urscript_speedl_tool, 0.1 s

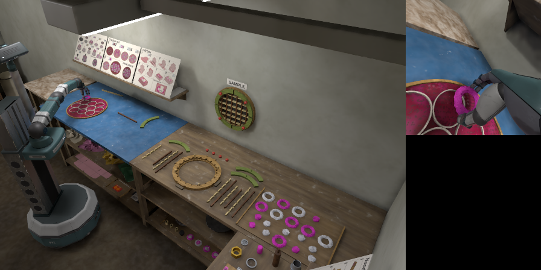R -1114 1332 2453, 0 100 0, 6 0 100, 66, tips 15 7 124, 24 87 125, 6 88 125. Base. Camera 1393, -1 59 81, 100 1 0

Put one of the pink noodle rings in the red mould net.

speedl(in_tool([0.005, 0.000, 0.000, 0.00, 0.00, 0.00]), a=5)
rq_move(119)
set_thumb([0.000, 0.000, 0.000])
set_index([0.000, 0.000, 0.000])
set_middle([0.000, 0.000, 0.000])
set_base([0.000, 0.000, 0.00])
